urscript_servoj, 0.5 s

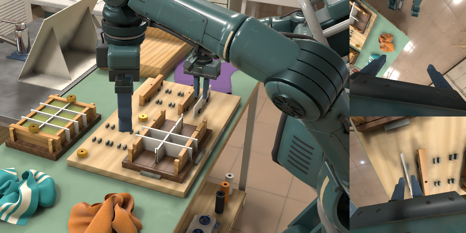R joints 84 110 -94 103 -90 81 -72, 252 -583 84, 0 0 -100, 91 -42 0, 18. L joints 146 13 -127 64 -35 101 -143, 469 117 447, 0 0 -100, 0 100 0, 110. Torso joints 359. Base. Camera 438 844 867, -6 -85 -52, -100 5 3
servoj([1.4699, 1.9229, -1.6392, 1.7996, -1.5741, 1.4075, -1.2590]) # right
rq_move(213) # right
servoj([2.5473, 0.2347, -2.2117, 1.1140, -0.6124, 1.7653, -2.4874]) # left
rq_move(0) # left
set_torso([0.359])
set_base([0.000, 0.000, 0.0000])

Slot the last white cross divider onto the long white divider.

servoj([1.4404, 1.9056, -1.6986, 1.7861, -1.5826, 1.3204, -1.2469]) # right
set_base([0.000, 0.000, 0.0001])
